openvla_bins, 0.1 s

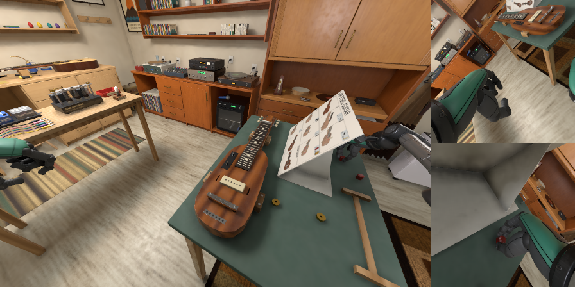R 584 62 663, 2 79 62, 0 -62 79, 12, tips 15 31 124, 23 55 125, 6 59 126, -9 40 59, -21 40 54. L -450 87 357, 0 79 61, -68 45 -58, 13, tips 17 -27 106, 17 -67 108, 6 -43 74, -10 -40 66, -21 -39 59. Base. Head 0 30. Camera 1292, 0 -79 -61

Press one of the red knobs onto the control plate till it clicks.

128 128 127 128 128 128 0 128 128 128 128 128 128 128 128 128 128 128 128 128 129 127 128 128 128 128 128 128 35 128 128 128 128 128 128 128 128 128 128 128 128 128 128 128 128 128 128 128 128
